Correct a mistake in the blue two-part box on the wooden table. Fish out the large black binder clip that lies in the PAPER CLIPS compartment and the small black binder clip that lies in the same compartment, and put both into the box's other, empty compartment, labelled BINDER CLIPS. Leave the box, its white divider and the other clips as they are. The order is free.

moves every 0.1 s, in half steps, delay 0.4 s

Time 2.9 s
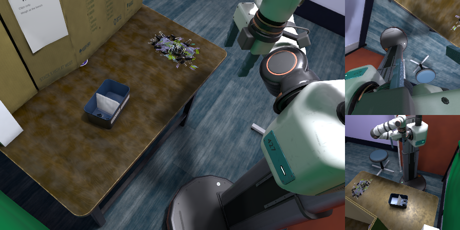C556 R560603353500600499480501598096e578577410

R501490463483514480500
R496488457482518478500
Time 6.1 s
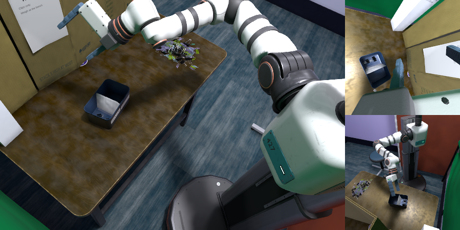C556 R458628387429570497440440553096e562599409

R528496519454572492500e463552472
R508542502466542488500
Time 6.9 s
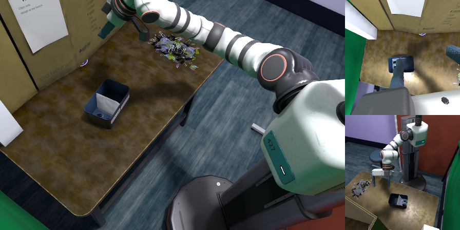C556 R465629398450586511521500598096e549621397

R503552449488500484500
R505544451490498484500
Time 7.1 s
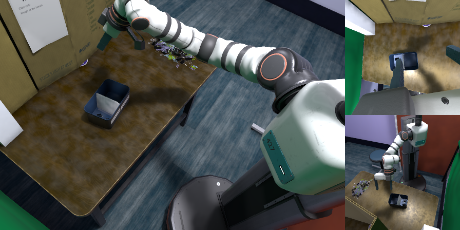C556 R465637394456590506523505597096e545626390

R505536451492498485500
R505530456493498488500
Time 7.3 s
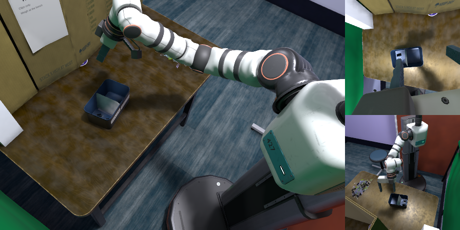C556 R465643390462592502524508597096e543629387

R507524462495498490500
R507518469496498493500
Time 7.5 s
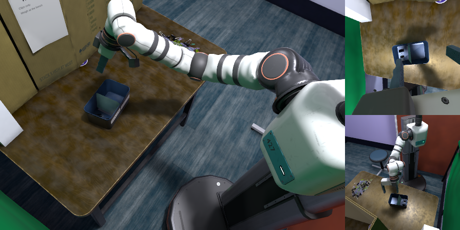C556 R465649385468595498525511596096e541632382

R505512476497498495500
R503506484497498495500
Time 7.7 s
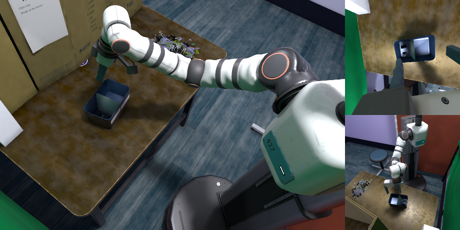C556 R465654378474596493524513596096e539634375

R503502490499498498500
hold
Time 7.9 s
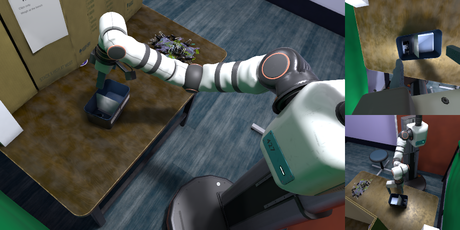C556 R466657374478597492524514596096e538636372

hold
hold
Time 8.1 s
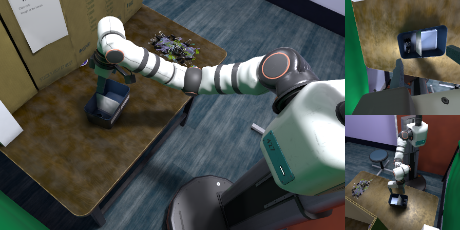C556 R466658373479597491524514596096e538636371

hold
hold
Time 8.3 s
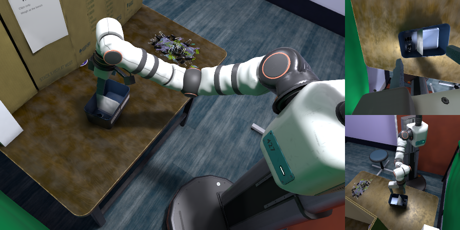C556 R466659372481598490523515596096e537636370

R502498499
R503496497
hold
R502498499
hold
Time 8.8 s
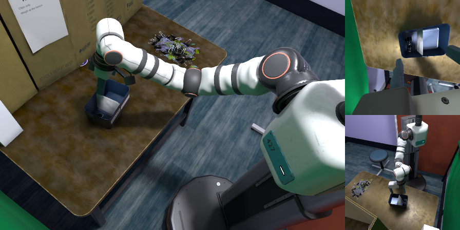C556 R466658372481598490523515596096e537636371

R502500499500500500460
R502510499501500496460
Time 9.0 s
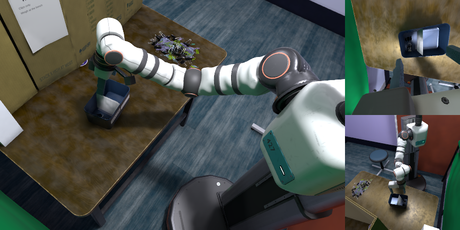C556 R466658372481598490523515596096e537636370

R502522499505500491460
R501540498507498483500
R501558498511498476460
R501560498511500476468
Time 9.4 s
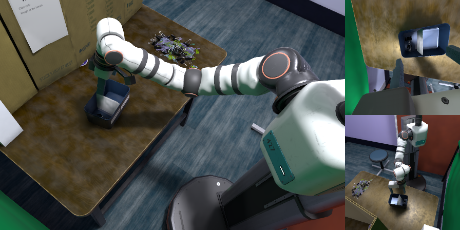C556 R466659372481598490523514596096e537636370

R502550499510500480500
R504532499508500488500
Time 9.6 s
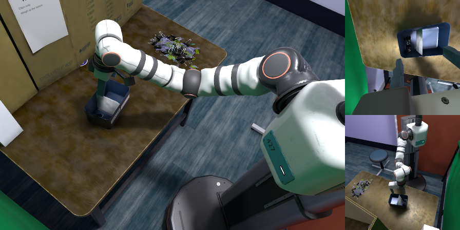C556 R466662372485599492523512597065e535636366

R502516499506500495500
R502506499502500499500
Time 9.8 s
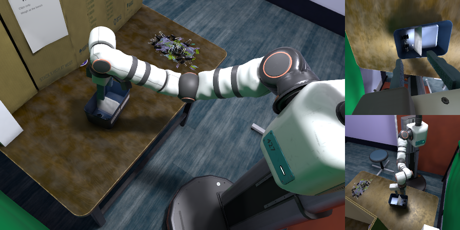C556 R466669372495600495524505597056e532634361

hold
R502498499
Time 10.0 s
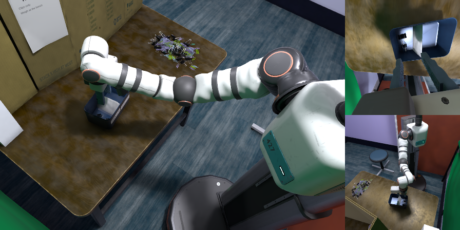C556 R466674372502600499524501597023e530633358

hold
R502500499
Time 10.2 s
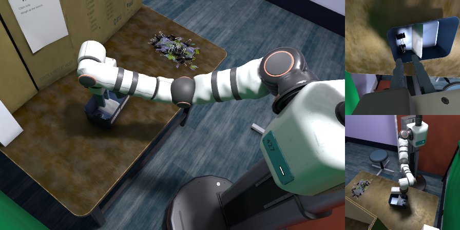C556 R466675372504600500523499597023e530633358

R503512497
R506526495
R509552492501502498500
R512574489
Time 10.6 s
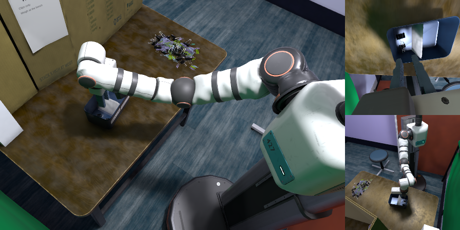C556 R466675372504600500524499597023e530633358

R512578489502502501500
R509568492502502501500
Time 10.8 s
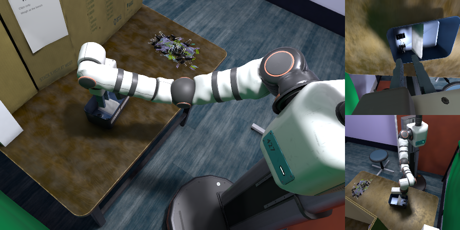C556 R467678371504600500524499597023e531634357

R506552495
R503534497
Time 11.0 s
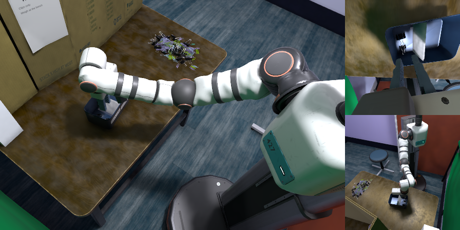C556 R467682371504600500524499597023e531634357

R502520499
R504510501
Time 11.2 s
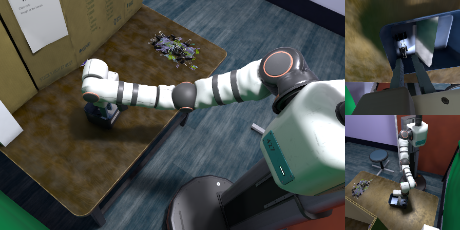C556 R468693370505600501525498597023e532636355

R501504502
R502500501
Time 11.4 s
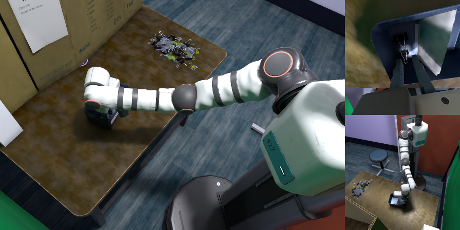C556 R469698369505600501525498597023e532636354

hold
hold
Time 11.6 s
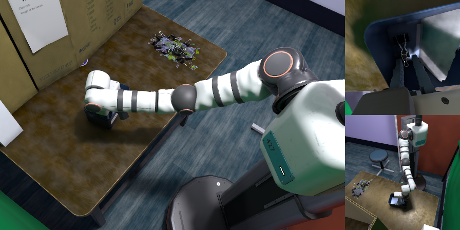C556 R469700369505600501525498597023e532636354

R502498499500500500477
hold
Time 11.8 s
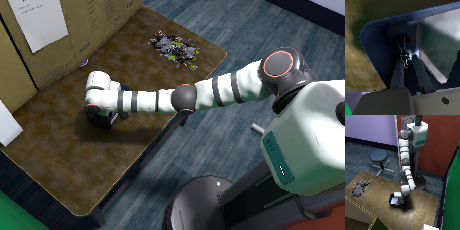C556 R469701370505600501525498597023e532636354

hold
hold
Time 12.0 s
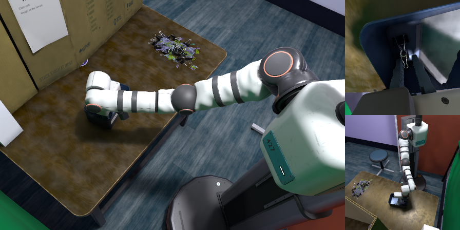C556 R469701370505600501525498597023e532636354

hold
hold
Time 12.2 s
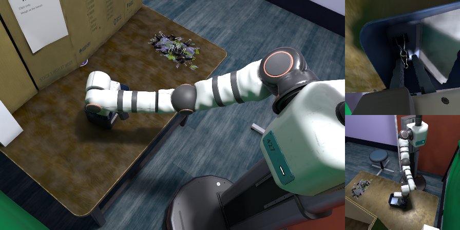C556 R469701370505600501525498597013e532636354

R502496499
R500486500
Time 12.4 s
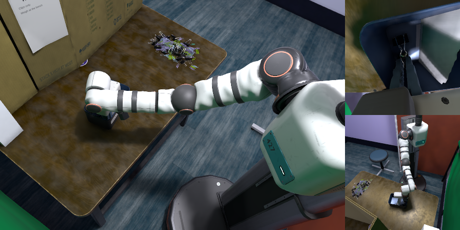C556 R469701370505600501525498597009e532636354

R498470501
R500448500
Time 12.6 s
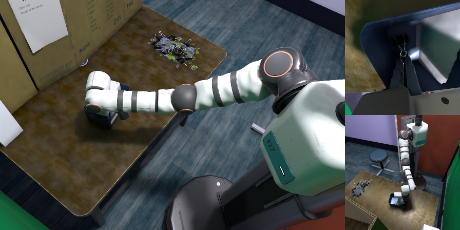C556 R469701370505600501525498597008e532636354

R504430499
R506418502
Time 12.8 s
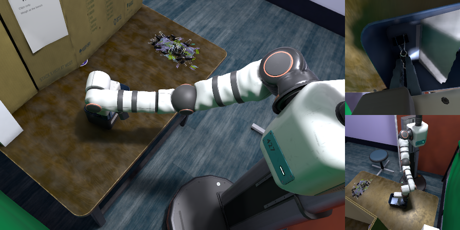C556 R469700370505600501525498597008e532636354

R500414506
R498430508
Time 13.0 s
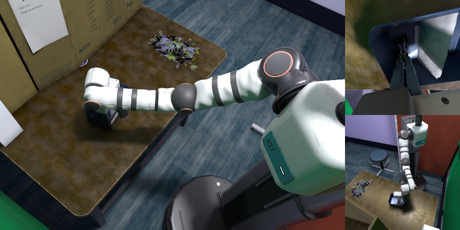C556 R468696370505600501525498597008e532636354

R499454504
R501476502
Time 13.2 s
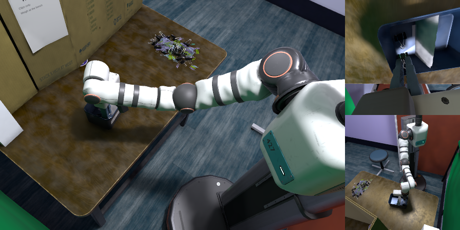C556 R469686370504600501525498597008e533636357

hold
R502498499
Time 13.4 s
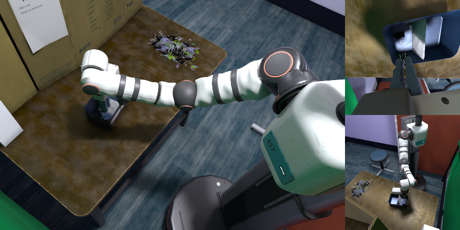C556 R468678371505600501525498597008e531634358

hold
R502498499
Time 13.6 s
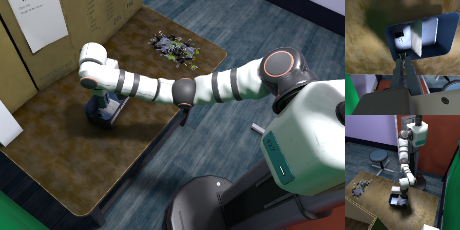C556 R468675372505600501525498597008e531634358

R506500508
R511502524
R521504548
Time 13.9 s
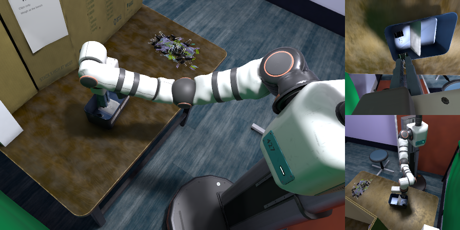C556 R468675372505600501525498597008e531633358

R529508570
R532526575
R528546565
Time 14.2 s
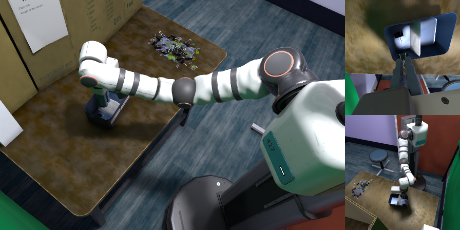C556 R469675373505600501525498597008e532634360

R517564539
R508574515502502501500
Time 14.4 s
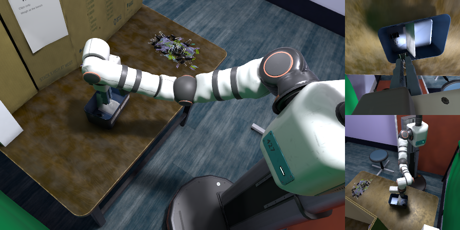C556 R471676380505600501525498597008e534635366

R502570501
R501560496
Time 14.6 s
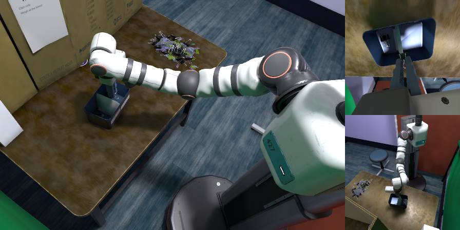C556 R474680388505600500525499597008e537635371

R501544496
R501528498
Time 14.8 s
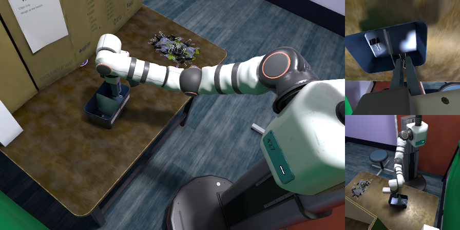C556 R476688392505600500525499597008e538636370

R501514498
hold
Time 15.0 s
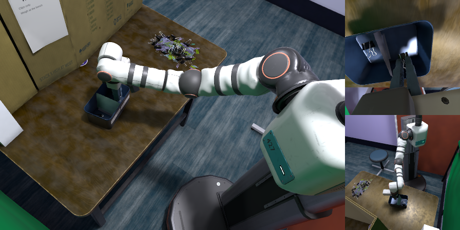C556 R476695392505600500526498597008e537636369

hold
R503498497500500500514
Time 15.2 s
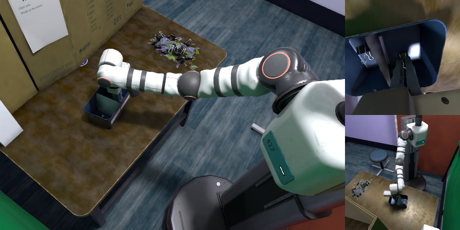C556 R476699392505600500526498597008e536636368

hold
hold
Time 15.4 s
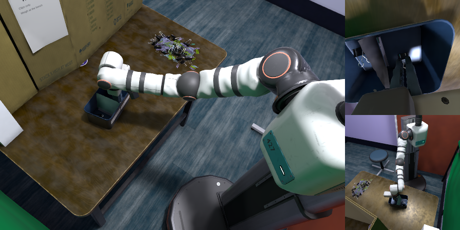C556 R475701392505600501526498597008e536636367

hold
R501496498
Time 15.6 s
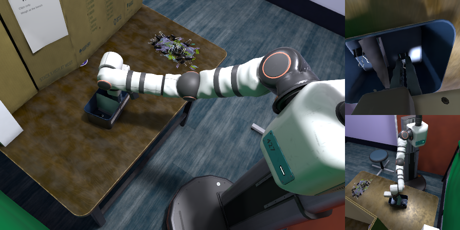C556 R475701392505600501526498597008e536636367

R501486498
R501472496
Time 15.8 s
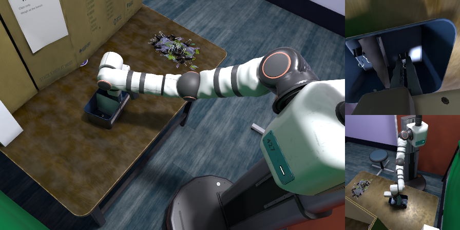C556 R476701391505600501526498597017e536636367

R503448497
R501424496
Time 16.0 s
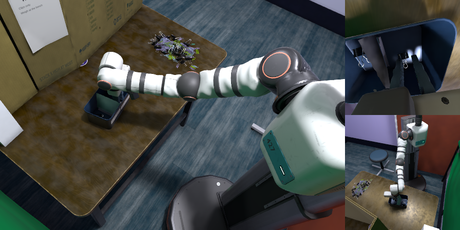C556 R475701391505600501526498597023e536636367

R494414486499498502500
R482416469499498504500
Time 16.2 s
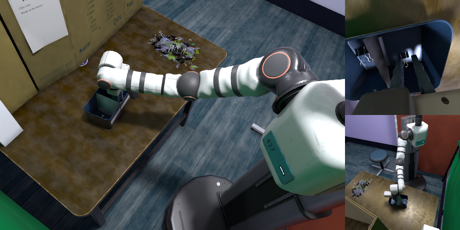C556 R475698391505600501526498597023e537637368

R466440448498496506500
R452468431498494508500
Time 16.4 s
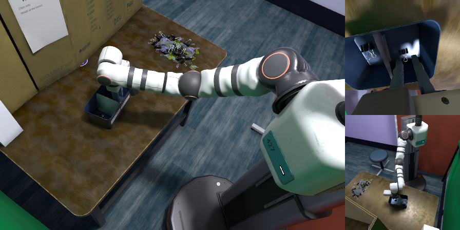C556 R475690391505600501526498597023e538637370

R453486433498494506500
R464492447498496506500
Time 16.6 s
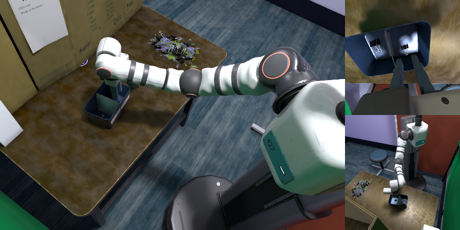C556 R474683389503600501525498597023e538636370

R479496466
R491496483
